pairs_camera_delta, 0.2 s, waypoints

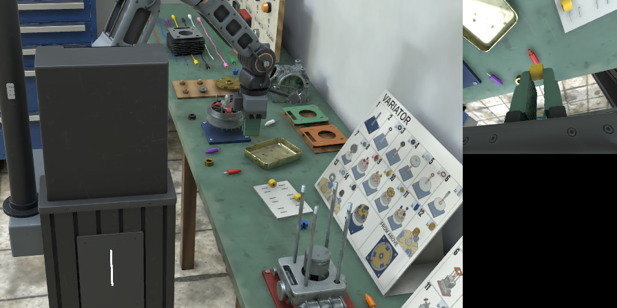R 48 -62 1722, -6 88 48, 13 48 -87, 13. Base. Camera 946, 6 -86 -50

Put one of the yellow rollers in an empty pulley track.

position x=-20 y=-30 z=+41 rotation rx=+0.4 ry=-6.4 rz=-3.8 grip=-13 | base forward=+0 left=+0 turn_left=+0.0
